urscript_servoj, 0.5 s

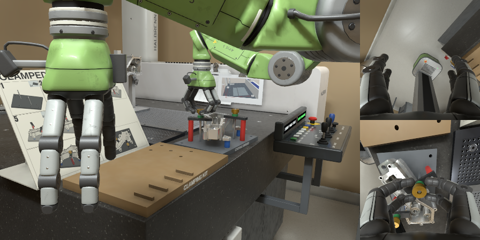R joints 15 22 9 82 120 147 120, 542 -317 963, 0 0 -100, 97 -24 0, 18, tips 18 -17 131, 18 17 131, -18 17 131, -18 -16 131. L joints 31 -25 83 53 123 144 -148, 415 397 1025, 0 0 -100, 49 -87 0, 126, tips 18 74 147, 18 -74 147, -18 -74 147, -18 74 147. Torso joints 828. Base. Camera 174 664 1157, 40 -89 -20, -91 -42 2
servoj([0.2558, 0.3804, 0.1516, 1.4347, 2.1021, 2.5715, 2.0889]) # right
rq_move(219) # right
set_thumb([0.018, -0.017, 0.131]) # right
set_index([0.018, 0.017, 0.131]) # right
set_middle([-0.018, 0.017, 0.131]) # right
set_ring([-0.018, -0.016, 0.131]) # right
servoj([0.5393, -0.4432, 1.4448, 0.9328, 2.1532, 2.5059, -2.5819]) # left
rq_move(0) # left
set_thumb([0.018, 0.074, 0.147]) # left
set_index([0.018, -0.074, 0.147]) # left
set_middle([-0.018, -0.074, 0.147]) # left
set_ring([-0.018, 0.074, 0.147]) # left
set_torso([0.828])
set_base([0.000, 0.000, 0.0000])

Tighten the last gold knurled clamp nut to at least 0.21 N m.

servoj([0.2561, 0.3122, 0.2993, 1.3343, 2.1351, 2.5327, 0.9402]) # right
rq_move(224) # right
set_thumb([0.018, -0.016, 0.131]) # right
set_index([0.018, 0.016, 0.131]) # right
set_middle([-0.018, 0.016, 0.131]) # right
